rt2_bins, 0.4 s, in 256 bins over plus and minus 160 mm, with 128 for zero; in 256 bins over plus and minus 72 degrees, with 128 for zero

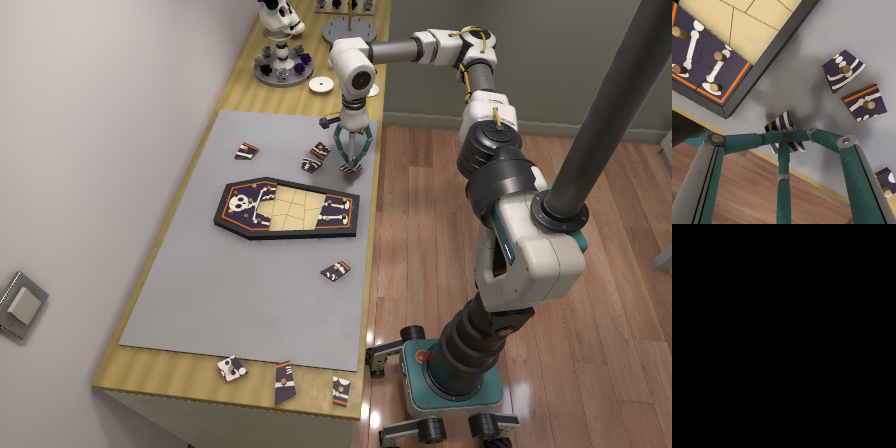R 300 -446 68, 0 0 -100, -17 -99 0, 5, tips 0 -8 197, 8 6 198, -8 4 198. Base. Camera 404 399 920, -4 -59 -80, -100 8 -1

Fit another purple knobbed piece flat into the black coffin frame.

0 178 151 130 128 128 62 192 128 128 128 128 128 128 128 128 128 128 128 128
